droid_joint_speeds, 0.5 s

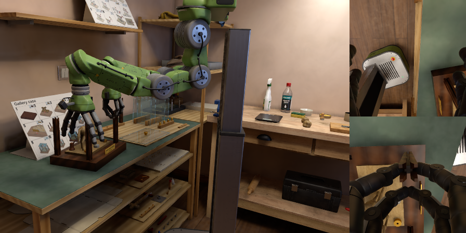R joints -31 -2 69 39 112 147 -22, 473 -2 1018, -3 -17 -99, -99 17 0, 13, tips 18 -13 145, 18 16 145, -18 5 146, -18 -4 146. L joints 35 -9 74 48 120 148 -119, 439 450 1046, 0 0 -100, 92 -39 0, 126, tips 18 74 147, 18 -74 147, -18 -74 147, -18 74 147. Torso joints 833. Base. Camera 20 1378 1356, 10 -97 -23, -99 -11 4

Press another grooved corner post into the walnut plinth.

[0.00, 0.00, 0.00, 0.00, 0.00, 0.00, 0.00, 0.86, 0.000, -0.056, 0.027, 0.000, 0.078, 0.043, 0.000, 0.089, 0.055, 0.000, -0.089, 0.057, 0.00, 0.00, 0.00, 0.00, 0.00, 0.00, 0.00, 0.00, 0.000, 0.000, 0.000, 0.000, 0.000, 0.000, 0.000, 0.000, 0.000, 0.000, 0.000, 0.000, 0.000, 0.000, 0.000, 0.000]
